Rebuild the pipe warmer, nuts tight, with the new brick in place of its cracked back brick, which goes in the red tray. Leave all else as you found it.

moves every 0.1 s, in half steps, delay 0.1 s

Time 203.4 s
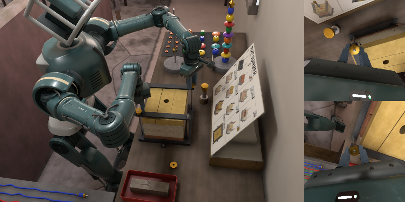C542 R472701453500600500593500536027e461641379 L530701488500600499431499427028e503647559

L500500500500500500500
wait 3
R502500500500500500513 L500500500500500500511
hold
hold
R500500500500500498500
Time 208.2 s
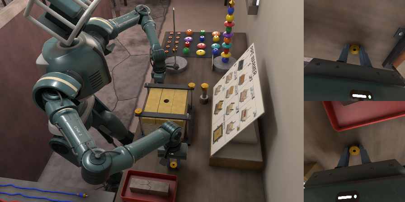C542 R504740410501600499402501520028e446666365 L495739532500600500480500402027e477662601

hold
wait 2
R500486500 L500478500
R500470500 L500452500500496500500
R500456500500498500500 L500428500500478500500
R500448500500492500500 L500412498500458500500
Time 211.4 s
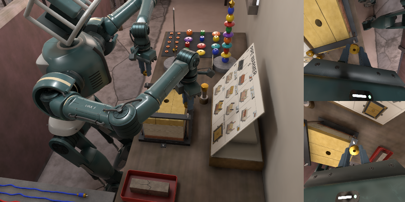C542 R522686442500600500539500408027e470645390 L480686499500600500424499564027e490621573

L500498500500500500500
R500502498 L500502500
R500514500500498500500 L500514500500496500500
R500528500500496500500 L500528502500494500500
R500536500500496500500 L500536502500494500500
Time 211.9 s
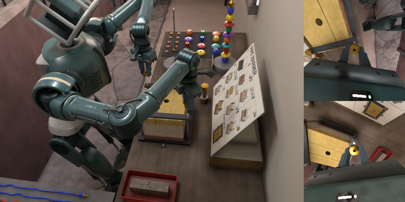C542 R523687442500600500539500408027e470645390 L480687499500600500422500562027e491622573

R502536500 L500538500500494500500
R502530500500498500500 L500528500
R500520500 L500518500500498500500
R498514500 L500514500
R500512500 L500514500
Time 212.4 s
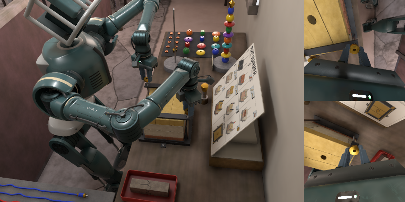C542 R523695442500600500542500409027e470649389 L480695499500600500419500559027e493625572

R500508500
hold
hold
hold
R500504500 L500504500
R500510500 L500510500
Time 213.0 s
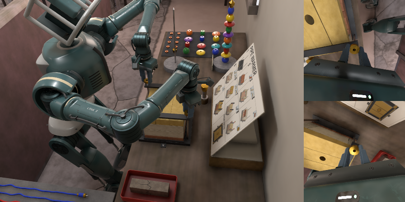C542 R523697442500600500542500409027e470650389 L480697499500600500419500559027e493626572

R500512500 L500512500
R502510500500508500500 L500510500500506500500
R502506500500546500500e500492500 L500506500500546500500
R502504498500588500500 L500504500502588498500
R502504500500608500500 L500504500502608498500
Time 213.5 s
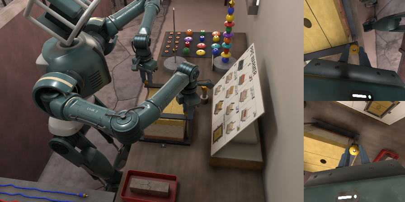C542 R522699442500600500528500404027e470650389 L480699499499600500428500570027e494627572

R502504500500610500500 L500504500502610500500
R502504500500612500500 L500504500502612500500
R502504500500612500500 L500504500502612500500e503512504
R502504500500612500500 L500504500502612500500
R502504500500612500500 L500504500502610500500
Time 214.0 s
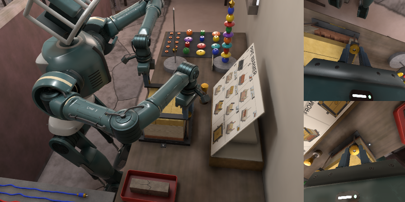C542 R522699442500600500433500426027e470650388 L480699499500600500523500597027e496632572

R502504500500612500500 L500504500502610500500
R502504500500612500500 L500504500502612498500e504512499
R502504500500612502500 L500504500502612498500
R502504500502612502500 L500504500502612500500
R502504500500612500500e500494500 L500504500502612500500
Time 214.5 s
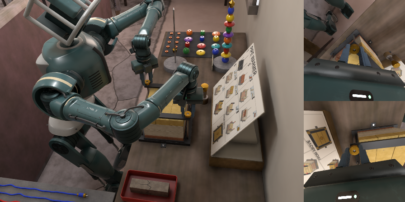C542 R522699442500600500402500521027e470650388 L480699499500600500596500529027e497636573

R502504500500614500500 L500504500502612500500
R502504500500612500500 L500504500502612498500
R504504499500612500500 L500504500502612498500e502510500
R504504499500612500500 L500504500502612500500
R504502499500612500500 L500504500502612500500
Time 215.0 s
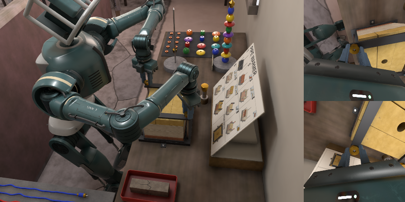C542 R522699442500600500469500595027e470649388 L480699499500600500574500432027e498640573

R504502499500612500500e498492498 L500504500502612500500
R504502499500612500500 L500504502502612500500
R504504499500614500500 L500504502502612500500e502508500
R504504499502614500500 L500504502502610500500
R504504499502612500500 L500504502502612498500
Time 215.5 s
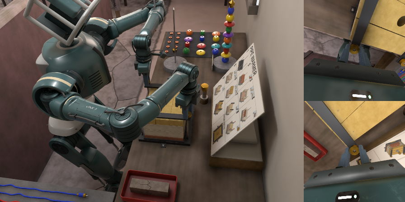C542 R522700442500600500566500575027e470647389 L480699499500600500478499402027e498643573

R504504499500612500500 L500504502502612498500
R504504499500612500500 L500504502502610500500e502510498
R502504498500604500511 L500504502504604499511
R502504498500566500500 L500504502502566498500
hold
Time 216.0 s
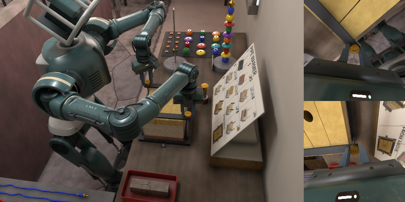C542 R522700442501600500598499482028e470647388 L480700499500600500405499468033e499646573

R500500500500504500500 L500500500500504500500
R500498500500494500500 L500500500502492500500
R500500500500454500500 L500500500500452500500
R500500500500412500500 L500498500500412500500e498484502
R500500500500394500500 L500500500500394500500
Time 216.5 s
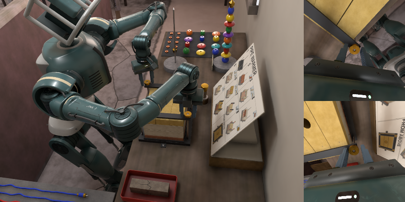C542 R523700442501600500599499486038e470647388 L480700499500600500407500463038e499646572

R500500500500390500500 L500500500498390500500
R500500502500388500500 L500500500498388500500
R500500502500390500500e500498500 L500500500498390502500e496484501
R500500500500390500500 L500500500498390502500
R500500500500390500500 L500500500500390500500
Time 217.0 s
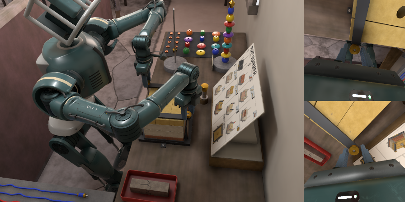C542 R523700442500600500563500578038e470648389 L480700499500600500483500401038e498643572

R500502500500390500500 L500500500500390500500
R500500500502390498500 L500500500498390500500e496486501
R500500500502388498500 L500500500498388500500
R500500500500390500500 L500500500498390500500
R500500500500390500500 L500500500498390500500
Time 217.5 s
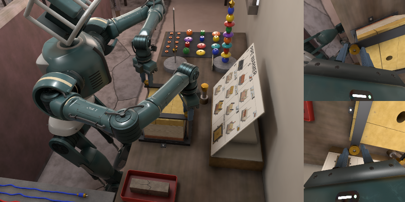C542 R523700442501600500465500594038e470649388 L480700500500600500577500436038e497639573

R500500500500390500500 L500500500500390500500e498482498
R500500498500390500500 L500500500500390500500
R500500500500388498500 L500500498498390500500
R500500500500390498500 L500500500498390500500e496486499
R500500500500390500500 L500500500498390502500
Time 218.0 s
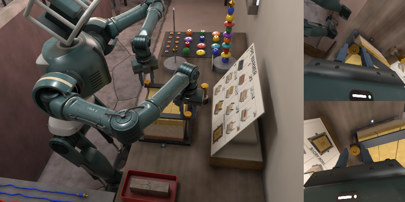C542 R523700442500600500401500516038e470650388 L480700499500600500594500534038e497636572

R500500500500390500500e500498500 L500500500498390500500
R502500500500390500500 L500500500500390500500
R500500500500390500500 L500500500500390500500e496480499
R500502500500390500500 L500500500498390500500
R500500500500388500500 L500500500498388500500
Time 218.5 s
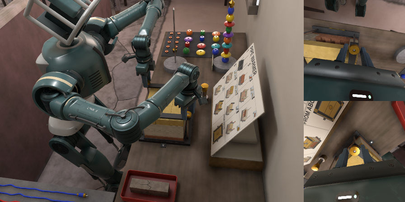C542 R523700442500600500436500423038e470650388 L480700499500600500518500598038e496632572

R500498500500388498500 L500500500498390502500e495484495
R500500500500390498500 L500500500498390502500
R500500500500398500500 L500498500500396500500
R500500500500436500500 L500500500500436500500
R500500500500478500500 L500500498500478500500
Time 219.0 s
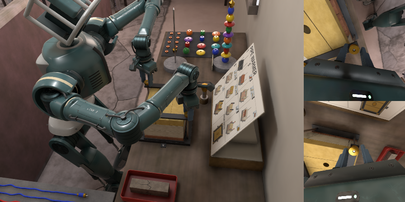C542 R523700442501600500532500405038e470651388 L480700500500600500425500566038e494628571

L500500500
R500500500500500500480 L500500500500500500480
hold
hold
hold
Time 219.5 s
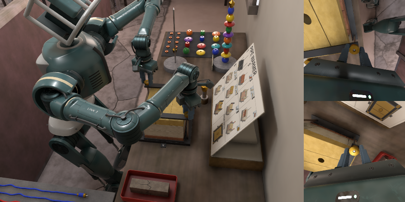C542 R523700443501600500542500409029e470651388 L480700499500600500419500558029e494627571

hold
hold
R500500498500546500500 L500500500500548500500
R500500498500594500500 L500500500500594500500e502512502
R500500498500610502500 L500500500502608500500
R500500498500610502500e503492504 L500500500502608500500
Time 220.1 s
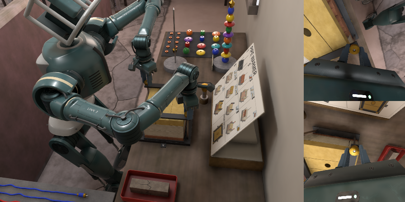C542 R523700442501600500509500400028e470651388 L480700499500600500444500583028e495629572

R500500500500610502500 L500500500502610500500
R500500500500610500500 L500500500502610500500
R500500500500610500500 L500500500502610500500
R500500500500612500500 L500500500502612498500e502510500
R502500500500612500500 L500500500502612498500
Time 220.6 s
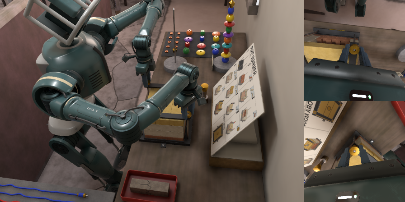C542 R523700442500600500419501442028e470650388 L480700499499600500542500591028e496634572

R502500500500610502500 L500500500502612498500
R502500502500610502500 L500500500502610500500
R502500502500612500500e500490502 L500500500502610498500e504510499
R502500502500612500500 L500500500502610498500
R502500502500612500500 L500502500502612498500
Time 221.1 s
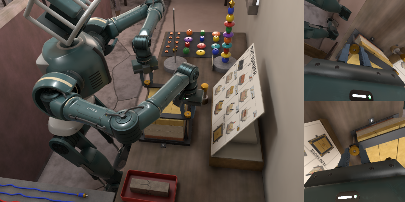C542 R522700442500600500409500541028e470650388 L480700499500600500600500509028e497637573

R504500501500610500500 L500502500502612498500e502506502
R504500499500610500500 L500502500500610500500
R504500499500612500500 L500502500500610500500
R502500500500612500500 L500502502502612500500
R502500500500610500500 L500502502502612500500
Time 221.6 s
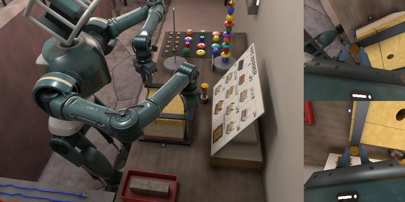C542 R522700442500600500490500599027e470649388 L480700499500600500558500418028e498641572

R502500500500610500500 L500502502502610500500e502508500
R502500500500610500500 L500502502502610500500
R502500500500612500500 L500502502502610500500
R502500500500612502500 L500502502502610500500
R502500500500610502500 L500502502502610498500e501508496
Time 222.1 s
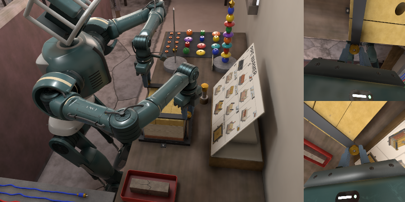C542 R522700442501600500581500559027e470648388 L480700499500600500458499409028e498644573

R502500500500610500500 L500502502502610498500
R502500500500604500511 L500502502502604498510
R502500500500566502500 L500502502502564498509
L500500500502522498500
L500498500502504500500
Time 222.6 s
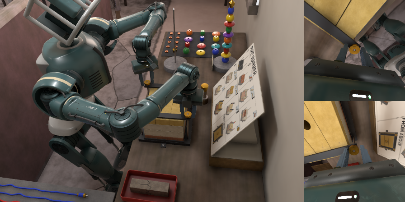C542 R523700442500600500596500473038e470647388 L480700500500600500403500476038e499647573

R500502500500492500500 L500500500500492500500
R500500500500454500500e500494500 L500500500500452500500e498488500
R500500500500412498500 L500500500500412500500
R500500500500392498500 L500500498498394500500
R500500500500388500500 L500500500498390500500e498490500
